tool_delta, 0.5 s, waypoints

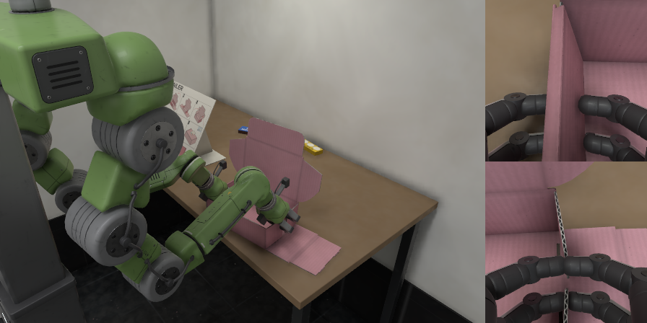R 125 705 900, 41 80 44, 74 0 -68, 0, tips 18 -6 129, 18 4 128, -18 7 131, -18 -7 131. L -52 738 1055, 39 80 46, 76 0 -65, 18, tips 18 17 128, 18 -17 128, -18 -17 128, -18 23 128. Base. Camera 1541, 0 49 87, 100 0 0

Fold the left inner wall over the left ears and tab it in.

R492500508500498499500t500513490i500480487m500477482r500523482 L487493519503500502486t500498500i500506499m500505499r500490499 B500500500
